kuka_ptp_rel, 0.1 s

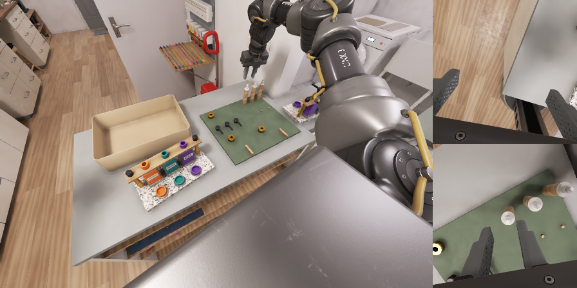R joints 109 45 -126 49 -70 20 -64, 633 -591 189, 19 -7 -98, -34 -94 0, 31. L joints 132 39 -131 101 -72 29 145, 523 356 268, 0 0 -100, 0 -100 0, 110. Torso joints 796. Base. Head -34 53. Camera 112 -42 604, 50 -34 -80, -56 -83 0

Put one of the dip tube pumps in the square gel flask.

; hold
